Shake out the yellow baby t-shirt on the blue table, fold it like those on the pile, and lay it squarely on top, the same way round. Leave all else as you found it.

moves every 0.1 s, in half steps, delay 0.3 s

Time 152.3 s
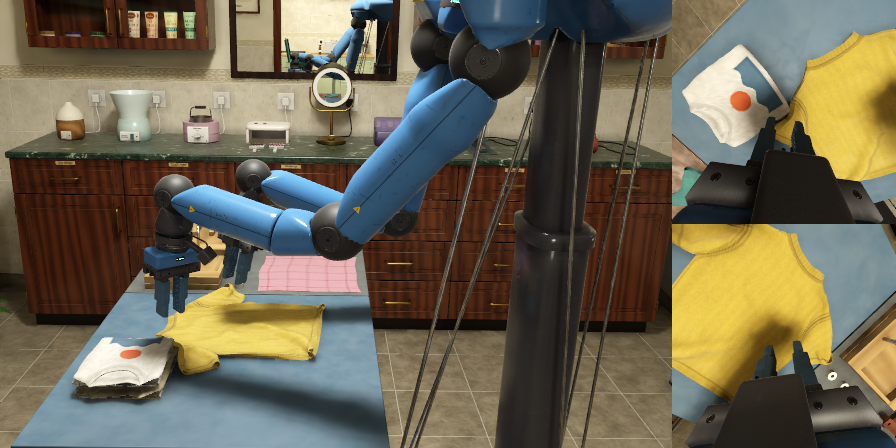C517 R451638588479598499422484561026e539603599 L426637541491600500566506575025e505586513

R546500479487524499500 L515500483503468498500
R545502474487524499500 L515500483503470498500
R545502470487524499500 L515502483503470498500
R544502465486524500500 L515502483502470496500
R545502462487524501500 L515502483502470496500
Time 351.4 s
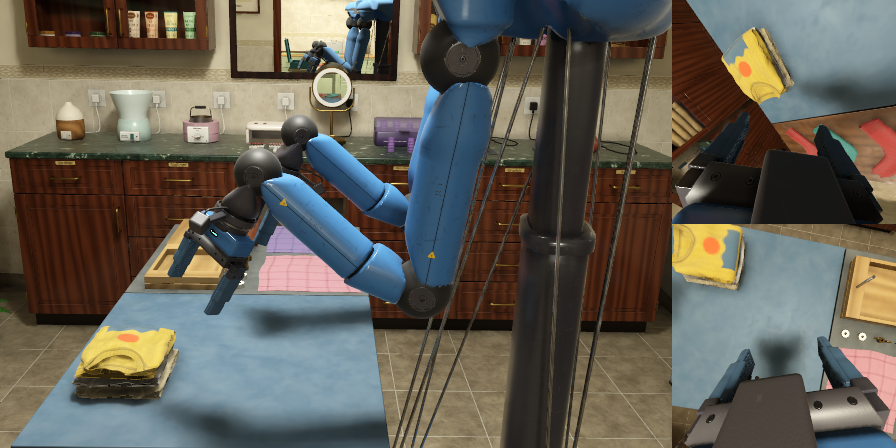C517 R460610584459591494465491593091e548602601 L444610504453588498569536437094e538604498

done
